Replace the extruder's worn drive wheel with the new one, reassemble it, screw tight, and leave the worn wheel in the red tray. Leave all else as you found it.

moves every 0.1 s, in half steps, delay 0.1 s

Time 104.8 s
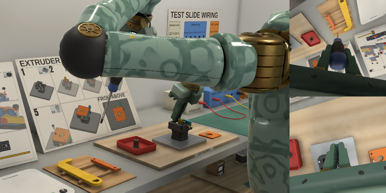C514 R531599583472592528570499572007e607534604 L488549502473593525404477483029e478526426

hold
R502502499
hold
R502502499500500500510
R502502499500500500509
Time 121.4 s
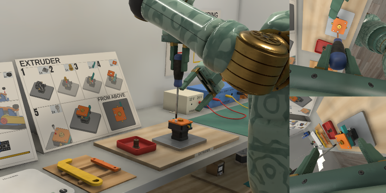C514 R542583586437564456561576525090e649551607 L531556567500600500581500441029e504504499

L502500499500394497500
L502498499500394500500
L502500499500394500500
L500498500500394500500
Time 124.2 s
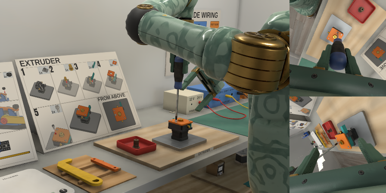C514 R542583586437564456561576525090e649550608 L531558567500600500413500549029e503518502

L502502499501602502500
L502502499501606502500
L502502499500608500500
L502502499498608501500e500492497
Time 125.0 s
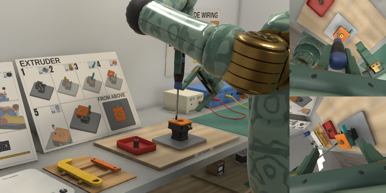C514 R542583586437564456561576525090e649550608 L531558567500600500541500591029e503512501

L502502499500608500500
L502502499500608500500
L503502498500608500500
L503502498500606500500
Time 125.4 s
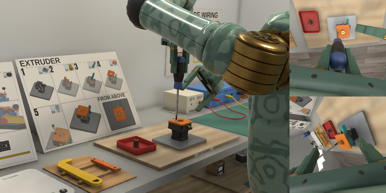C514 R542583586437564456561576525090e649550608 L531558567500600500593500537029e503509500

L503502498500606500500
L502502499500606500500
L502502499498606501500
L502502499498608501500
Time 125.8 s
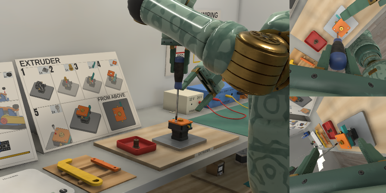C514 R542583586437564456561576525090e649550608 L531558567500600501593500463029e504506499

L502502499498606501500e502500503
L502502499500606500500
L502502499499606498500
L502502499500606500500
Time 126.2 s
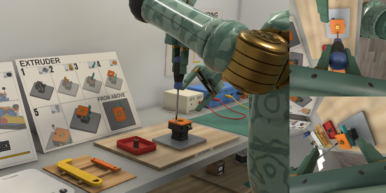C514 R542583586437564456561576525090e649549607 L531558567500600500541500409029e504505499

L502502499498606501500
L502502499498602501500
L502502499498582501500
L502500499500556500500
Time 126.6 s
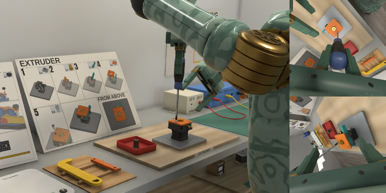C514 R542583586437564456561576525090e649550607 L531558567500600500470500405029e505503499

L499494498499522498500
L499488498499496498500
L502486499500476500500
L502490499500462500500
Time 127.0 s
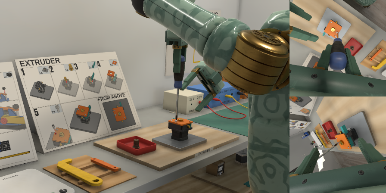C514 R542583586437564456561576525090e649550607 L531557567501600499458499409029e506502499

L502496499500434500500
L500498500500410500500
L500498497500398500500
L500498497502394499500
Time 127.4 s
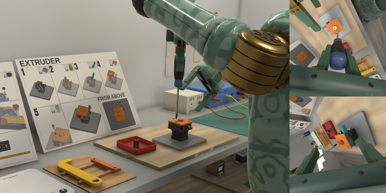C514 R542583586437564456561576525090e649550607 L531556567500600499509499400029e506502499

L500500497502394499500e491516501
L500500500500394500500
L500498500500394500500
L503496500500394500500
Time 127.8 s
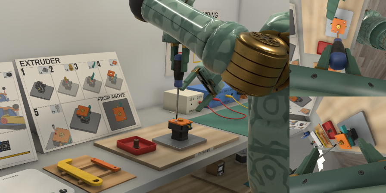C514 R542583586437565456561576525090e649550608 L531556567500600500575499434029e504504499

L503498498502394499500
L502500499502394499500
L499500498499394498500
L502500499499394498500
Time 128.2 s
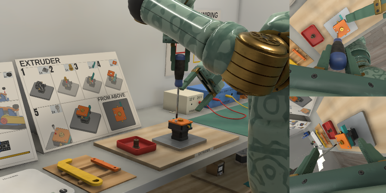C514 R542583586437564456561576525090e649550608 L531556567500600501600500505029e504506499

L502498499500394500500
L502498499500394500500e497516502
L502498499500394500500
L500500500500394500500
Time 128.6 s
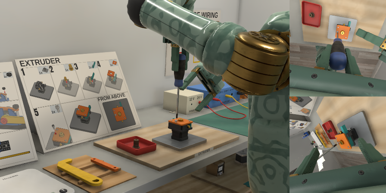C514 R542583586437564456561576525090e649550608 L531556567500600501569499573029e503508500

L500500500500394500500
L500498500499394498500
L502498499502394499500
L500500497500394500500
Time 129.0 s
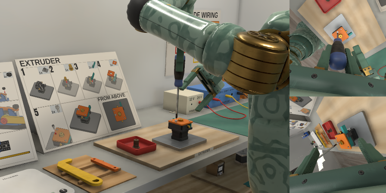C514 R542583586437564456561576525090e649550608 L531556567500600500499500600029e503511501

L499500498500394500500e499522506
L500498500499394498500
L502498499500394497500
L500498497500400500500
